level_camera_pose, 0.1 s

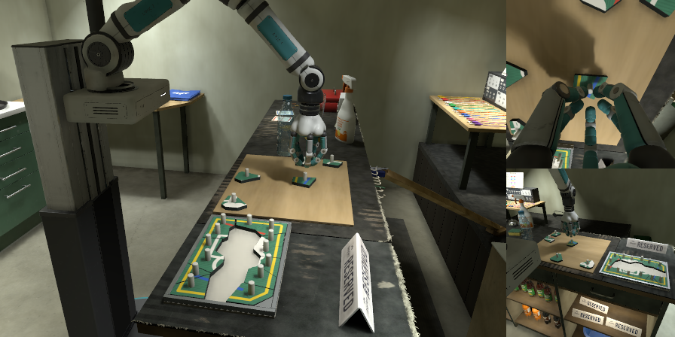R 166 421 1100, 0 100 1, 58 1 -82, 24, tips 0 -20 146, 19 -6 147, 12 16 146, -12 16 147, -19 -6 147. Base. Camera 505, 0 38 93, 100 0 0
R541605525500600501558501418024t500500500i500500500m500500500r500500500l500500500 B500500500

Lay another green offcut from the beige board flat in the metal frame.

R541612525500600500557500418019t500504500i496502500m498497500r503496500l505502500
